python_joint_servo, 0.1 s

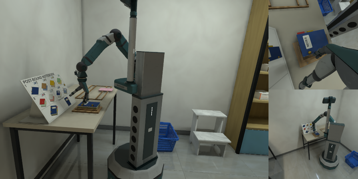R joints -88 37 100 43 -169, 101 532 100, 14 59 -80, -19 -78 -60, 94, tips 16 -8 124, 21 101 125, 4 101 125. Torso joints 637. Base. Camera -1004 956 477, 73 -64 -25, -65 -76 6
arm.servo_j([-1.533, 0.645, 1.748, 0.748, -2.942])
arm.gripper.move(0.094)
arm.move_thumb(0.016, -0.008, 0.124)
arm.move_index(0.021, 0.101, 0.125)
arm.move_middle(0.004, 0.101, 0.125)
torso.move(0.637)
base.move(0.000, 0.000, 0.000)

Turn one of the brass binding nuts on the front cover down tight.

arm.servo_j([-1.534, 0.644, 1.751, 0.746, -2.959])
arm.move_thumb(0.016, -0.008, 0.125)
